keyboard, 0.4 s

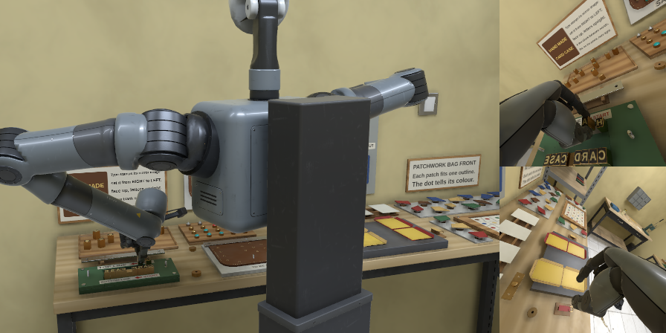R 221 355 1588, 0 100 1, 100 1 -3, 12, tips 16 26 123, 25 66 125, 6 44 75, -13 40 67. L -296 524 1338, -6 98 17, 61 17 -77, 5, tips 16 -31 123, 25 -59 125, 6 -45 63, -14 -43 56. Base. Camera 578, 0 21 98, 100 0 0

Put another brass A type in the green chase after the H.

L> d4 f6 w1 i1 q1 x5
